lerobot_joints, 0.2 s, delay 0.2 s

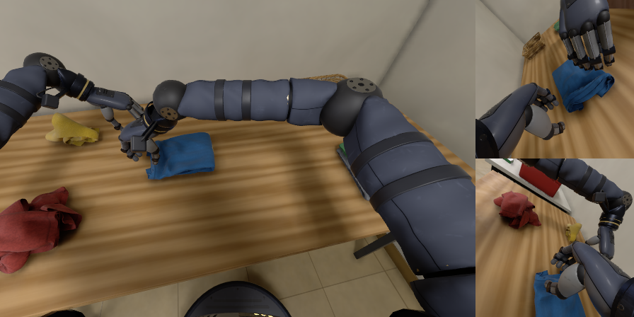R joints 93 -3 -93 83 85 -45 13, 455 245 110, 1 11 -99, 24 97 11, 35, tips 15 22 124, 21 72 125, 4 72 125, -13 73 122, -28 74 109. L joints 73 54 -61 68 110 -82 -63, 593 337 97, 1 -4 -100, -28 96 -4, 35, tips 15 -22 125, 21 -72 126, 4 -72 126, -13 -73 122, -28 -74 109. Torso joints 591. Base. Head 0 50. Camera 127 0 498, 64 0 -77, 0 -100 0
{"right_j1.pos": 92.8, "right_j2.pos": -3.1, "right_j3.pos": -93.0, "right_j4.pos": 82.5, "right_j5.pos": 85.3, "right_j6.pos": -44.7, "right_j7.pos": 13.0, "right_grip.pos": 37, "right_thumb_x.pos": 14.6, "right_thumb_y.pos": 21.9, "right_thumb_z.pos": 124.2, "right_index_x.pos": 20.9, "right_index_y.pos": 71.9, "right_index_z.pos": 125.0, "right_middle_x.pos": 3.9, "right_middle_y.pos": 72.1, "right_middle_z.pos": 125.1, "right_ring_x.pos": -12.7, "right_ring_y.pos": 72.7, "right_ring_z.pos": 121.9, "right_little_x.pos": -27.9, "right_little_y.pos": 74.3, "right_little_z.pos": 109.2, "left_j1.pos": 73.1, "left_j2.pos": 54.2, "left_j3.pos": -61.3, "left_j4.pos": 67.8, "left_j5.pos": 110.3, "left_j6.pos": -81.8, "left_j7.pos": -63.4, "left_grip.pos": 37, "left_thumb_x.pos": 14.8, "left_thumb_y.pos": -21.8, "left_thumb_z.pos": 124.9, "left_index_x.pos": 20.7, "left_index_y.pos": -71.9, "left_index_z.pos": 125.5, "left_middle_x.pos": 3.8, "left_middle_y.pos": -72.1, "left_middle_z.pos": 125.7, "left_ring_x.pos": -12.5, "left_ring_y.pos": -72.7, "left_ring_z.pos": 122.0, "left_little_x.pos": -27.8, "left_little_y.pos": -74.4, "left_little_z.pos": 109.5, "t1.pos": 590.9, "forward.pos": 0.0, "left.pos": 0.0, "turn_left.pos": 0.0, "pan.pos": -0.1, "tilt.pos": 49.9}

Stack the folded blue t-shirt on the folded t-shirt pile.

{"right_j1.pos": 97.8, "right_j2.pos": 4.0, "right_j3.pos": -95.0, "right_j4.pos": 95.1, "right_j5.pos": 74.4, "right_j6.pos": -48.9, "right_j7.pos": 37.7, "right_grip.pos": 37, "right_thumb_x.pos": 14.7, "right_thumb_y.pos": 21.6, "right_thumb_z.pos": 124.2, "right_index_x.pos": 20.9, "right_index_y.pos": 72.0, "right_index_z.pos": 124.9, "right_middle_x.pos": 3.9, "right_middle_y.pos": 72.1, "right_middle_z.pos": 125.0, "right_ring_x.pos": -12.6, "right_ring_y.pos": 72.4, "right_ring_z.pos": 121.8, "right_little_x.pos": -27.9, "right_little_y.pos": 74.5, "right_little_z.pos": 109.2, "left_j1.pos": 74.3, "left_j2.pos": 55.1, "left_j3.pos": -61.5, "left_j4.pos": 68.6, "left_j5.pos": 109.0, "left_j6.pos": -82.1, "left_j7.pos": -60.7, "left_grip.pos": 37, "left_thumb_x.pos": 14.9, "left_thumb_y.pos": -21.5, "left_thumb_z.pos": 124.9, "left_index_x.pos": 20.7, "left_index_y.pos": -71.3, "left_index_z.pos": 125.5, "left_middle_x.pos": 3.8, "left_middle_y.pos": -72.2, "left_middle_z.pos": 125.7, "left_ring_x.pos": -12.5, "left_ring_y.pos": -72.7, "left_ring_z.pos": 122.0, "left_little_x.pos": -27.7, "left_little_y.pos": -74.6, "left_little_z.pos": 109.5, "t1.pos": 590.9, "forward.pos": 0.0, "left.pos": 0.0, "turn_left.pos": 0.0, "pan.pos": -0.1, "tilt.pos": 49.9}
